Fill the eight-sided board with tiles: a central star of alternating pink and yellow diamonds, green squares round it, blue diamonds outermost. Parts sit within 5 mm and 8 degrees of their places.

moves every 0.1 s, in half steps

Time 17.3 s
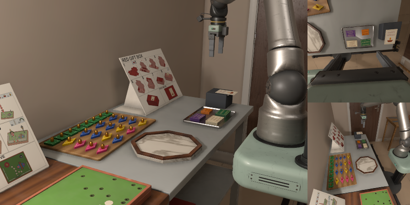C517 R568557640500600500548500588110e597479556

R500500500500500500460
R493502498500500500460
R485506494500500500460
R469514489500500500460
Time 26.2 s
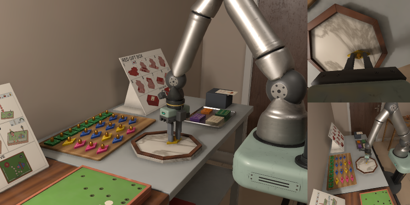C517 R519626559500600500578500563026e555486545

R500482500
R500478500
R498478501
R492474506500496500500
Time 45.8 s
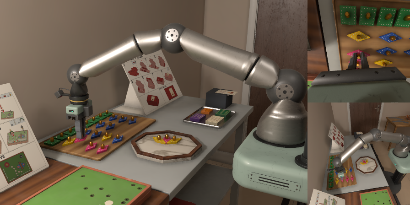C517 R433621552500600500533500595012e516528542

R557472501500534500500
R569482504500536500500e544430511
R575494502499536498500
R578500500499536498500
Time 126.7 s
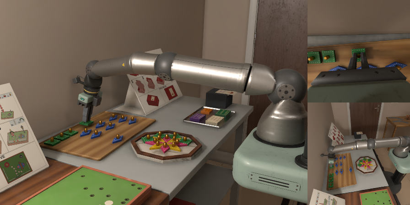C517 R427624605478597510542500591012e512553546

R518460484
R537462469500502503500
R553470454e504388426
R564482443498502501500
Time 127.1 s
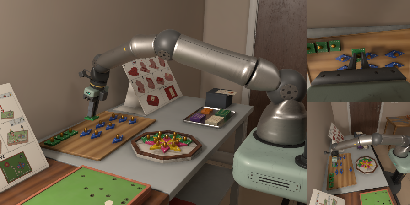C517 R434617598476597510543501590013e511534533

R573496438498502501500
R575502434
R577502436500502500500
R575502437498502501500
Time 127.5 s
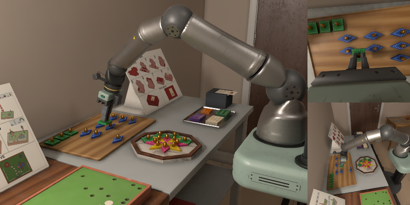C517 R452616583474596510544502590012e517515519

R575500437498502501500e539432465
R575500434e544436471
R575502437498502501500
R574502435498502501500
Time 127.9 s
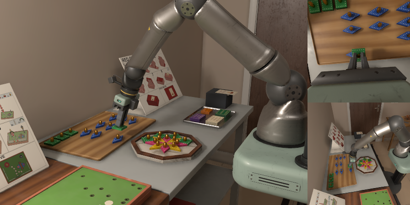C517 R468616569473596510545504589012e526500513

R573500438498504501500
R573500434
R572500436498502501500
R566500441
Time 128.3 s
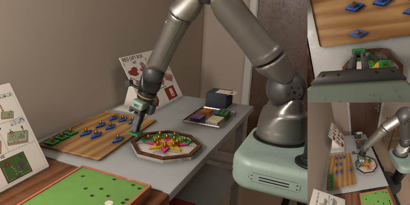C517 R482616556472595510547505588012e537489509

R559502449498502501500e546464510
R542510462e530476522
R527516479e512490526
R511514491498500501500e502500516
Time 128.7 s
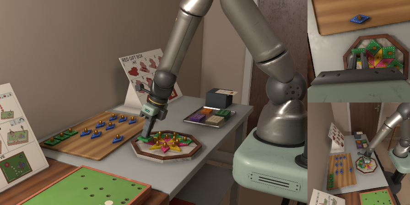C517 R492618547471595510548506588012e544484512

R503506498e499502506
hold
R500500500
hold
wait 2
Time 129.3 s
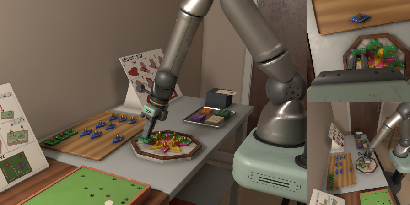C517 R492619547471595509548506588012e544484513

R498512501
R498522501
R500522503e494508535
R501516502
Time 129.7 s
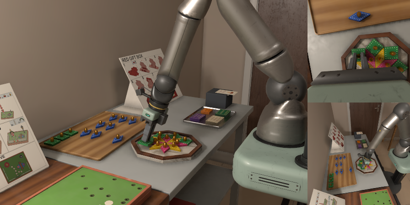C517 R492623548471595509548506588012e542486517

R503514500
R503512500
R501510502502500493500
R500510500505500484500
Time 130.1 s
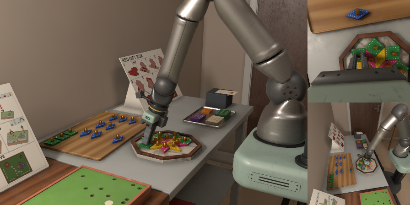C517 R492625548474596510548504588012e540487518

R499506496506500485500
hold
hold
hold
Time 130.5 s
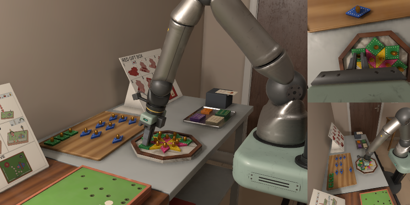C517 R492626548479597512548500588012e536490508

R500500503500500500514
hold
R500500500
hold
hold
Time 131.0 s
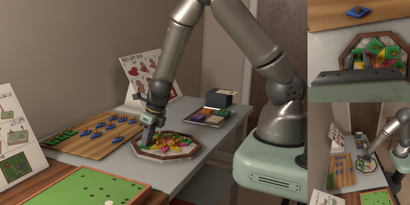C517 R492626548478597512548500588026e536490508

R500484500
R498468501
R488464501
R472472506
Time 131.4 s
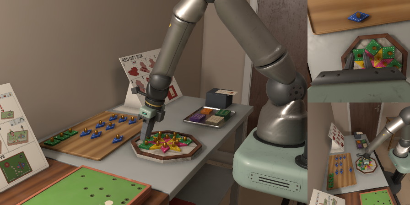C517 R491619548478597512548500588026e538489503

R447486513
R424496519
R406500522501500502500
R398500526e449552496
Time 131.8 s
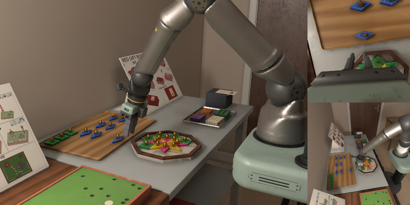C517 R473618552478597512548500588026e531496498

R394500527e450556504
R394500527
R396500525
R394500527501498504500
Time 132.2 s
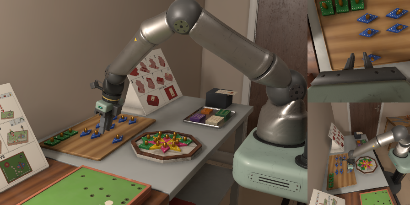C517 R450618558478597512548500588026e519510499

R392500528
R392500528
R394500527e462580545
R398500526e467584556
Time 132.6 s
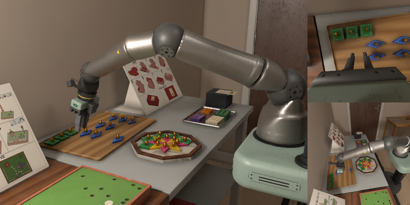C517 R427618564477597512547500588026e510527506

R420498521e479570552
R445500515e487556538
R458496515501500504500e486558521
R459500516e485580514
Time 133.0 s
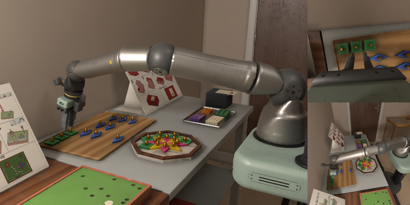C517 R415618568476596513548500588026e506542515

R467506513501502502500e487592513
R477514503501500502500e491588507
R488512497
R492504496e498538497
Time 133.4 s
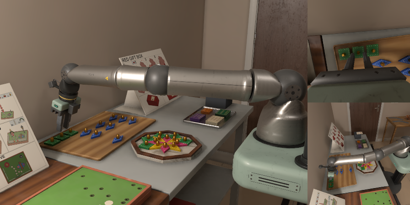C517 R410620568476596513548500588026e504559517

R497498500e498526497
R499504498500498500500
hold
hold
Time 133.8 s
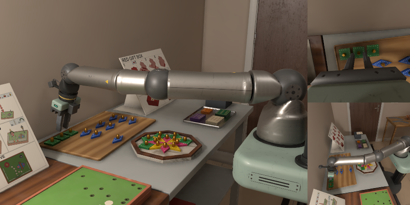C517 R410620568476596513547500588026e504562516

R500500503
R500502503
R498502501498500501500
hold
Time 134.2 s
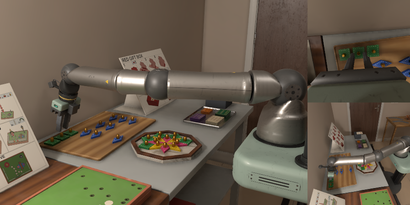C517 R410621568475596513547501588026e504562517

hold
hold
R500500500500500500474
hold
hold
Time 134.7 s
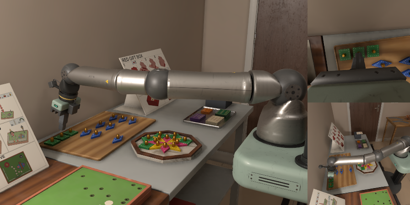C517 R410620568475596513547501588000e504562517

hold
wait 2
R500500500500500500526
hold
hold
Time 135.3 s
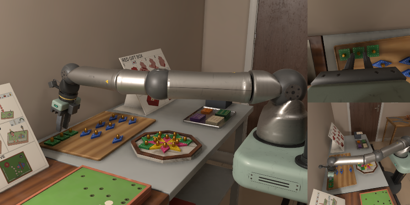C517 R410620568475596513547501588026e504562517

hold
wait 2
R500490500
R500482500
R500476500
